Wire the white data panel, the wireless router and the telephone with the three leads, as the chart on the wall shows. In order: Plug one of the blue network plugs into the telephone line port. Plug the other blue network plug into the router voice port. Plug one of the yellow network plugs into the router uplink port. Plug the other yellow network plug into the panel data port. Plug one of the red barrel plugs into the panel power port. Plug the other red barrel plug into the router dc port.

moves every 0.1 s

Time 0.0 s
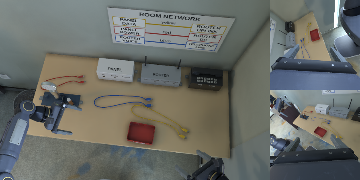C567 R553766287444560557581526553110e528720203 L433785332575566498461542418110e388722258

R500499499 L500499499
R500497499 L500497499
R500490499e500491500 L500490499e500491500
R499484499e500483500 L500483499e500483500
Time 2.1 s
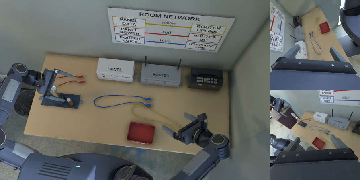C567 R541759329444560557581526552110e516714241 L421778374575566498461542418110e376715297

B556525500
B550523500
B540518500
B531514499
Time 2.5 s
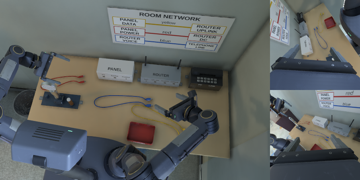C567 R534759349444560557581526552110e509714263 L414778394575566498461542418110e370715318

B520509499
B509504500
hold
hold
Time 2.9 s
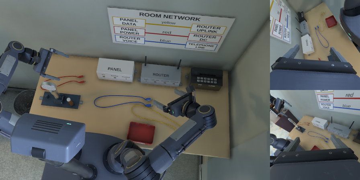C567 R534759352444560557581526552110e508714268 L414778397575566498461542418110e368715324

hold
hold
hold
hold
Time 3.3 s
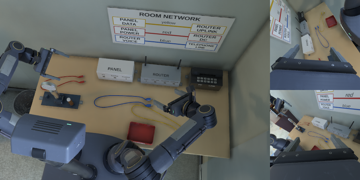C567 R534759353444560557581526552110e508714269 L414778398575566498461542418110e368715324

R501501498500500500460 L501500499501500500460
R504507498499502501460 L509505498503502501460
R509514498498504502460 L518510498506505503460
R513520497497507503500 L522512497509509504500
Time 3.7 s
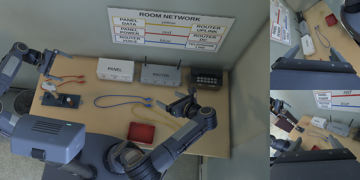C567 R536763352445560558582528549088e508713270 L418781397573568498456545422103e368715325

R516523496496509504460 L522512498511512505500
R519527496495511505460 L521512497513513506460
R520531495495511506462 L521512498513513506460
R522534495495511506500 L523512497513513506462
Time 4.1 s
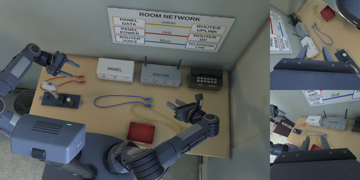C567 R544775351449559562586538534031e511713275 L427786397567574498439553441045e370715327

R522534495496510505500 L524512498513514506500
R523534495496510505500 L526513497513515506500
R522533495496510505500 L527514497512514506500
R522534496496510505500 L529515497512515506500
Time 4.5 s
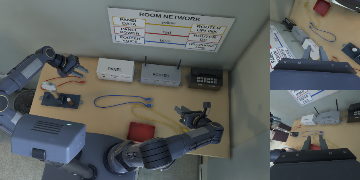C567 R554789349454559566587546519029e518713284 L439792396560580499425556465029e373715330

R521534496496509505500 L528515497511515506500
R521535496496509505500 L530516497511515506500
R521535496497510505500 L531517497510515506500
R520534497497510506500 L531517496510516506500
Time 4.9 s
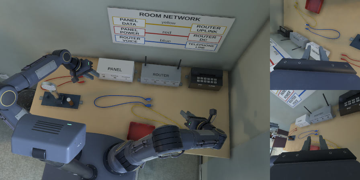C567 R562804348458559569584554505029e529716296 L452799395552585498415552491029e378716337

R519534498497511506500 L532517497510516506500
R517533500497511506500 L533517497510516506500
R515531500497511506500 L533518497509516506500
R512527501497510506500 L533519496509517506500
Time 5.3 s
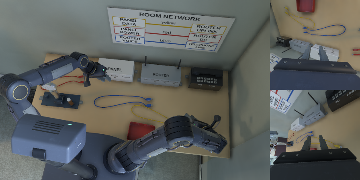C567 R570818348463558572578561490029e540722306 L466807394544590499412543519029e388718345

R509522503497508505500 L533519497508517506500
R504517505498505503500 L532519496508517506500
R501513506 L533519496508517506500
R499507504500501500500 L533519497507517505500
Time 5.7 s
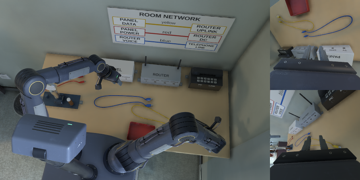C567 R572825351465559573575564484029e545727310 L480815393536593499416532544029e401722352

L532520497507517506500
L530520497506517506500
L530519497506518506500
L530519497506518506500
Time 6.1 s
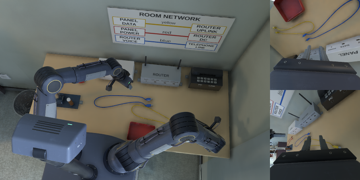C567 R572825351466559573575564484029e546727310 L493824392527596499428521567029e416728357

L530519497506518506500
L527519497505518505500
L526519497504518505500
L525519497504518506500
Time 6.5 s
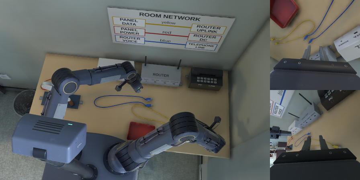C567 R572825351466559573575564484029e545727310 L505832391518598499447510584029e430737360

L524519497503518506500
L522519498503518506500
L520518498503518506500
L519518498502519506500
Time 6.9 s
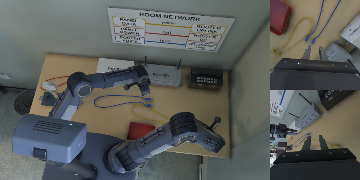C567 R572825351466559573575564484029e545727310 L514840391509600500470503595029e442748361

L518519498502519506500
L517522498502518506500
L517523497501515505500
L514525498500511503500
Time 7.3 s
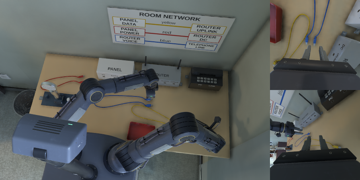C567 R572825351466559573575564484029e545727310 L522849390500600499494501600029e453762360

L509524499
L504516499501502500500
hold
hold
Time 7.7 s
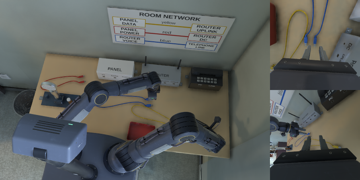C567 R572825351466559573575564484029e545727310 L524855390500600500497500600029e456768360

hold
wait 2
R498498499 L498498499
hold
hold
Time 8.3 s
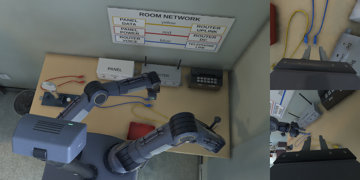C567 R572825351466559573575564484029e545727310 L524855390500600500497500600029e456768360

hold
L498508499
L498517498
L497523498
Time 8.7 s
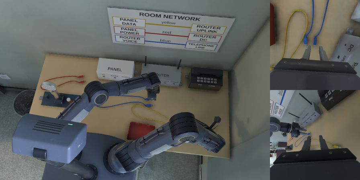C567 R572825351466559573575564484029e545727310 L523858390500600500497500600029e457769360

L498523498
L498519499
L499514499
L499507500
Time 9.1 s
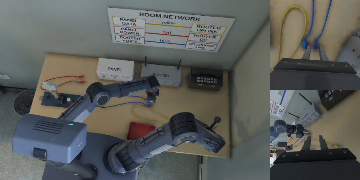C567 R572825351466559573575564484029e545727310 L523866389500600500497500600029e458774361

hold
hold
L499499499500500500471
hold
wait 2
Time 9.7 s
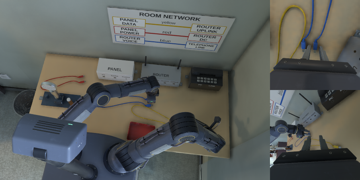C567 R572825351466559573575564484029e545727310 L523867390500600500497500600026e458775361

hold
hold
hold
hold
L499486494
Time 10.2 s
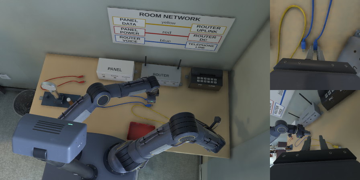C567 R572825351466559573575564484029e545727310 L523867390500600500497500600012e458775361

L500474488500499499500
L505468484499494496500
L510474483497489493500
L513479485496485491500
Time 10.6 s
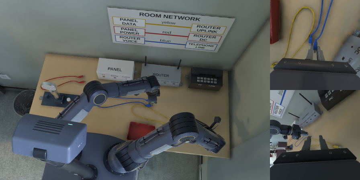C567 R571825351466559573575564484029e545727310 L525857384505600499489502599012e456765359

L513484488496484490500
L515486490496484490500
L516486491495484490500
L518487491494484489500
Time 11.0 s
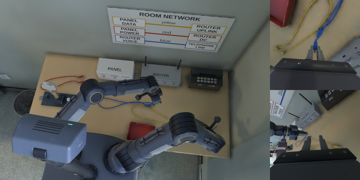C567 R572825351466559573575564484029e545727310 L532851380520598496467511594012e453760359

L518488492493484490500
L519489492493484490500
L520489492493484490500
L520490492492485490500
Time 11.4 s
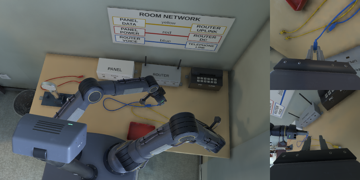C567 R572825351466559573575564484029e545727310 L540847377535594492449525582012e452758359

L520491493491485490500
L520491494490485491500
L520491494490485491500
L520492495490486491500
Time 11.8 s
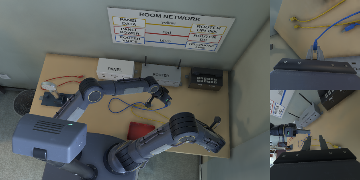C567 R572825351466559573575564484029e545727310 L549843375548587489438543565012e452759360

L520493495489486491500
L519493495488486491500
L518492496488487491500
L517493496488488491500
